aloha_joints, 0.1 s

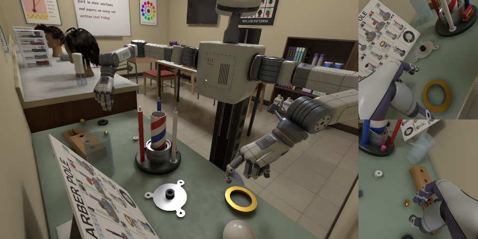R joints 104 76 -109 106 101 -48 -17, 526 -333 126, 1 0 -100, 75 66 0, 27, tips 15 26 124, 23 68 125, 6 69 125, -10 40 66, -22 40 59. L joints 95 83 -102 112 97 -48 -14, 489 341 107, 0 0 -100, -76 64 0, 96, tips 15 12 123, 24 -105 125, 6 -106 125, -10 -41 66, -22 -39 60. Torso joints 575. Base. Camera 932 446 470, -69 -58 -44, -66 75 5
[1.665, 1.442, -1.775, 1.958, 1.692, -0.833, -0.250, 1.00, 0.015, 0.012, 0.123, 0.024, -0.105, 0.125, 0.006, -0.106, 0.125, -0.010, -0.041, 0.066, -0.022, -0.039, 0.060, 1.822, 1.328, -1.905, 1.851, 1.770, -0.835, -0.290, 0.29, 0.015, 0.026, 0.124, 0.023, 0.068, 0.125, 0.006, 0.069, 0.125, -0.010, 0.040, 0.066, -0.022, 0.040, 0.059, 0.575, 0.000, 0.000, 0.000]

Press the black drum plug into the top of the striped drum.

[1.665, 1.441, -1.775, 1.958, 1.691, -0.833, -0.249, 1.00, 0.015, 0.012, 0.124, 0.024, -0.105, 0.124, 0.006, -0.106, 0.125, -0.010, -0.041, 0.066, -0.021, -0.039, 0.060, 1.768, 1.389, -1.898, 1.774, 1.799, -0.818, -0.381, 0.29, 0.015, 0.025, 0.124, 0.023, 0.068, 0.125, 0.006, 0.069, 0.125, -0.010, 0.041, 0.066, -0.021, 0.040, 0.059, 0.575, 0.000, 0.000, 0.000]
